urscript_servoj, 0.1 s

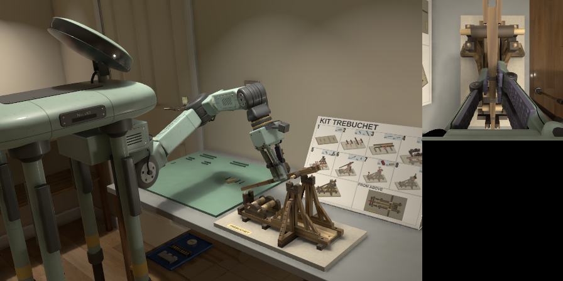R joints -10 109 66 115 71 80 -21, 462 -406 1004, 0 -40 -91, -100 0 0, 12. Torso joints 589. Base. Camera -460 -1110 1454, 65 71 -28, 71 -69 -8
servoj([-0.1812, 1.9059, 1.1570, 2.0073, 1.2356, 1.3898, -0.3730])
rq_move(230)
set_torso([0.589])
set_base([0.000, 0.000, 0.0000])

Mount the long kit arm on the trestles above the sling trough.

servoj([-0.1820, 1.9021, 1.1640, 2.0122, 1.2442, 1.3845, -0.3687])
rq_move(255)
set_base([0.000, 0.000, 0.0001])
